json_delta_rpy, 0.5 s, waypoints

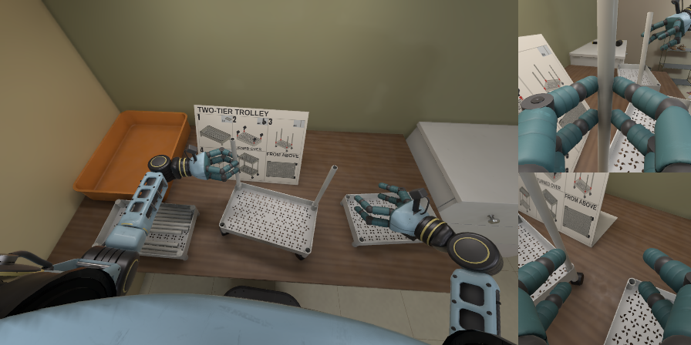R 417 -260 244, 71 49 -50, 57 -82 1, 70, tips 19 -43 131, 19 43 131, -19 43 131, -19 -43 131. L 492 141 230, 25 -97 -1, -97 -25 1, 8, tips 18 13 131, 19 -12 131, -19 -12 131, -19 12 131. Base. Head 8 56. Camera 121 10 750, 55 8 -83, 14 -99 0

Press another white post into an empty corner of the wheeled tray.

{"right": {"position": {"x": -0.3, "y": 0.3, "z": 0.6}, "grip": 0.62, "thumb": {"thumb_x": 0.0, "thumb_y": -0.2, "thumb_z": 0.0}, "index": {"index_x": 0.0, "index_y": 0.1, "index_z": -0.4}, "middle": {"middle_x": 0.0, "middle_y": 0.0, "middle_z": -0.2}, "ring": {"ring_x": 0.0, "ring_y": -0.4, "ring_z": 0.0}}, "left": {"position": {"x": 0.0, "y": 0.0, "z": -12.0}, "rotation": {"roll": 0.0, "pitch": 0.1, "yaw": 0.0}, "grip": 0.00, "thumb": {"thumb_x": 0.0, "thumb_y": -22.0, "thumb_z": -11.0}, "index": {"index_x": 0.0, "index_y": 33.1, "index_z": -22.0}, "middle": {"middle_x": 0.0, "middle_y": 33.1, "middle_z": -22.1}, "ring": {"ring_x": 0.0, "ring_y": -33.0, "ring_z": -22.0}}}
